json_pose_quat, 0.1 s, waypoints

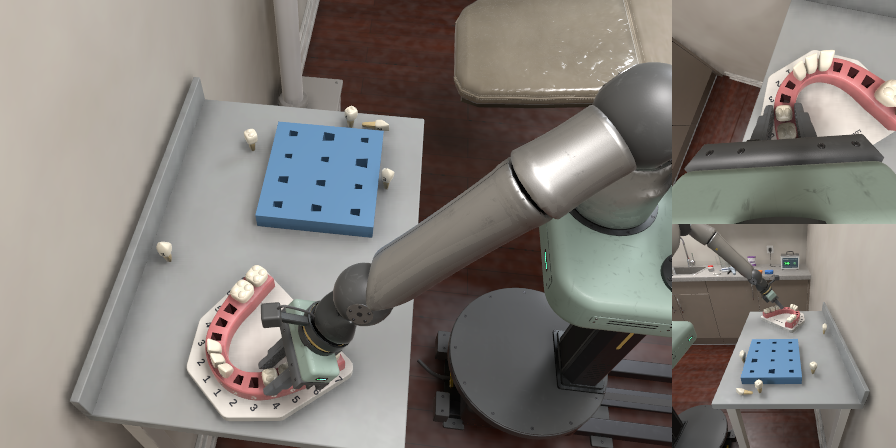R 561 390 68, 55 23 -80, 37 -93 -1, 29. Base. Camera 428 694 904, 7 -57 -82, -99 -13 0
{"arm": {"position": [0.561, 0.390, 0.068], "rotation": [0.066, -0.933, -0.176, -0.308], "gripper": 0.029}, "base": [0.000, 0.000, 0.000]}

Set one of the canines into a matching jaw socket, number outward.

{"arm": {"position": [0.560, 0.390, 0.072], "rotation": [0.064, -0.932, -0.182, -0.307]}}
